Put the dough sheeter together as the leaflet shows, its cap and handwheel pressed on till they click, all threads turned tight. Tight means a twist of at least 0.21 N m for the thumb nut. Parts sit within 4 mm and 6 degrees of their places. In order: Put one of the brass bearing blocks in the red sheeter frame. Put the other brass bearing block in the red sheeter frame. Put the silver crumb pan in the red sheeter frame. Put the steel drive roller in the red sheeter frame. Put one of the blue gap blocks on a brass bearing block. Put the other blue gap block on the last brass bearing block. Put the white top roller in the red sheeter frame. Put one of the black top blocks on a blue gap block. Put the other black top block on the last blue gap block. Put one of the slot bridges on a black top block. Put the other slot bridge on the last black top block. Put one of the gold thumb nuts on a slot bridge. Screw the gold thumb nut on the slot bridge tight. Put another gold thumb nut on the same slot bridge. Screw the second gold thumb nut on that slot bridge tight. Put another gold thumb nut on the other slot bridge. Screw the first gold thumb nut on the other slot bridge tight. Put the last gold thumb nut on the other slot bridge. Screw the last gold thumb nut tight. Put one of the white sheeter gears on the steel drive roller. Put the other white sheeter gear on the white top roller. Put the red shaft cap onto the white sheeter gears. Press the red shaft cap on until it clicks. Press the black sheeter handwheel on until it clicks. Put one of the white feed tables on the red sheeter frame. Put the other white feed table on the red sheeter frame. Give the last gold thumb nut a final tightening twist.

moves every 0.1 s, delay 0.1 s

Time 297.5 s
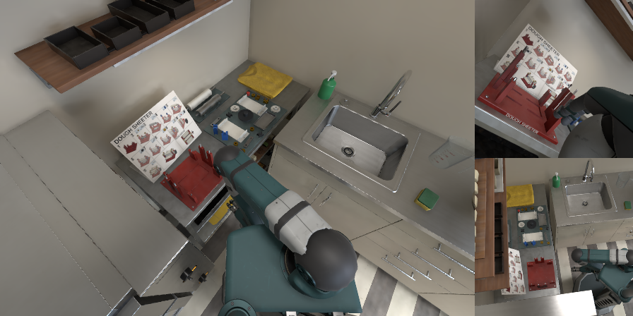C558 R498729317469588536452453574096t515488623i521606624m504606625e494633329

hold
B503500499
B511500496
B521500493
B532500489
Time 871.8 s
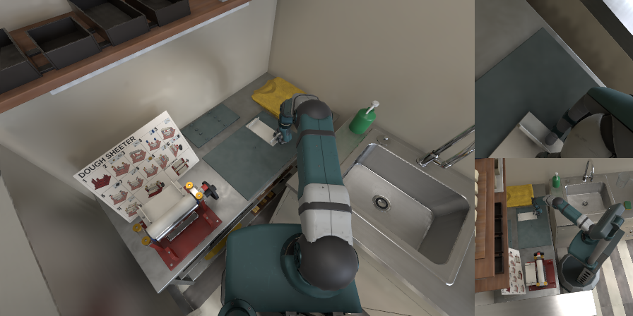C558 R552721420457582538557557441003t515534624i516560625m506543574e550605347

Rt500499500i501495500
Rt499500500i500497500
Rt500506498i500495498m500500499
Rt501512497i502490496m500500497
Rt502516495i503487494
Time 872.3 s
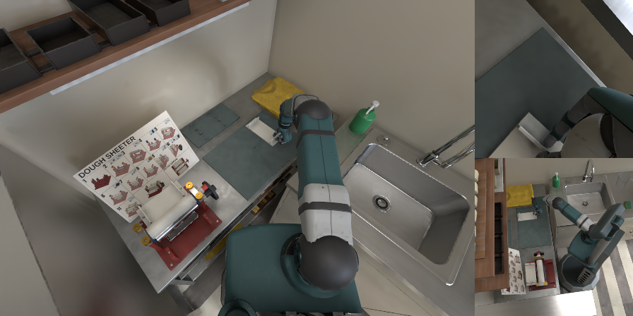C558 R552721420457582538557557441002t515533624i516557626m506543574e550605347

Rm500500497
Rt501515495i502486495m500500497
Rm500500497
Rm500500497
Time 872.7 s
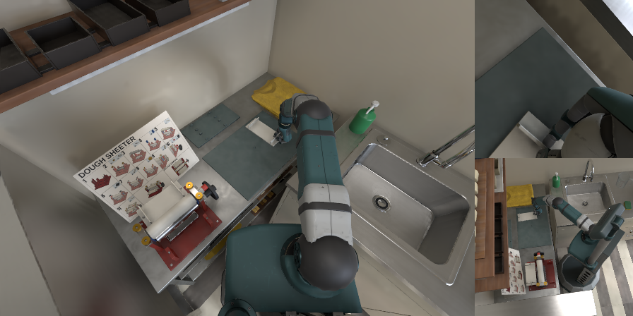C558 R552721420457582538557557441000t516537624i518554624m506544570e550605347

Rm500500497
R500499500m500500497
R500493500m500500497
R500484497500498500500
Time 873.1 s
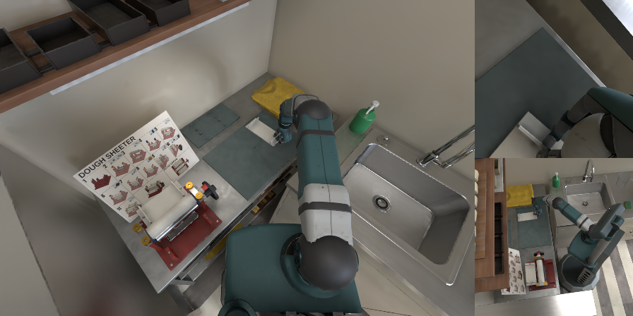C558 R552721420457582538557557441000t516536624i517554625m506544566e550605347

R496475485500490501500m500501498
R492471472501481501500
R489475463501474501500
R487482458500470502500
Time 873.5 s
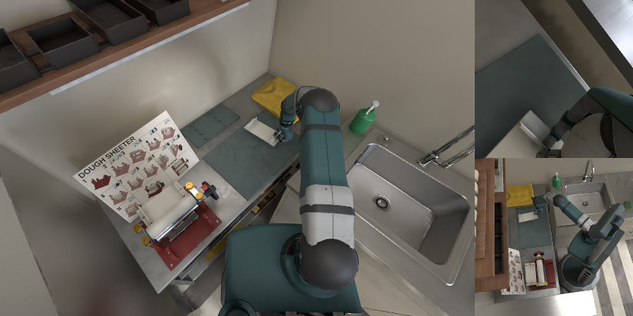C558 R550712413451581532564558450000t516536624i517554625m506545563e550591344

R487487457500468502500
R486487457500468501500
R486487457500468501500
R486487457500469501500
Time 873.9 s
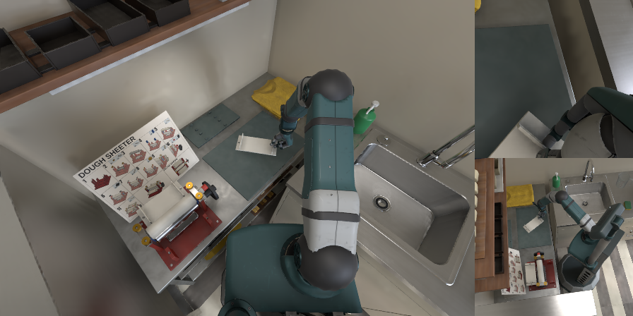C558 R543705394440580506579560485000t515536624i517554625m506545563e548575338

R485487456500469501500
R482487456500469501500
R479488455500471501500
R476489455500474501500
